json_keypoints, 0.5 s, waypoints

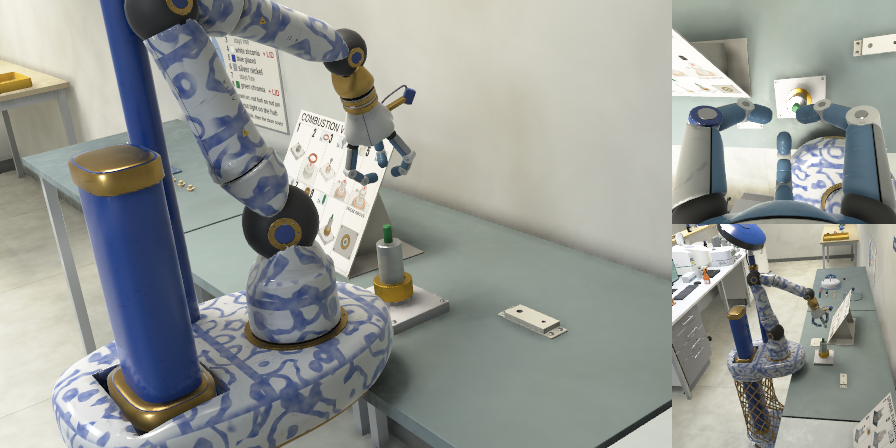R 350 138 264, 33 15 -93, -54 -78 -32, 30, tips 0 -23 132, 20 11 133, -20 11 132. Base. Camera -465 -1018 715, 49 80 -35, 82 -55 -12
{"arm": {"points": [311.0, 119.4, 375.6, 363.8, 157.1, 271.7, 337.1, 118.4, 255.9], "thumb": [0.0, -22.8, 132.2], "index": [19.8, 11.5, 132.7], "middle": [-19.7, 11.5, 132.5]}, "base": [0.0, 0.0, 0.000]}

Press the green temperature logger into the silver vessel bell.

{"arm": {"points": [308.5, 117.9, 382.6, 365.0, 157.3, 281.2, 339.0, 118.8, 263.9], "index": [20.3, 12.1, 132.7], "middle": [-20.4, 11.4, 132.4]}, "base": [0.2, -0.1, 0.000]}
